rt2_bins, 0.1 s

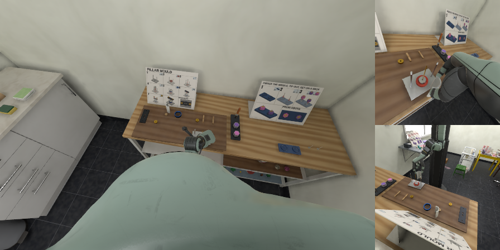R 454 -179 136, 26 8 -96, 29 -96 0, 23, tips 19 28 148, 20 85 150, 8 54 76, -14 52 67. Camera 97 -13 943, 51 -10 -86, -19 -98 0

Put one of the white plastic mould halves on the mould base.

0 133 126 128 128 128 128 238 128 128 128 128 128 128 128 128 128 128 128 128
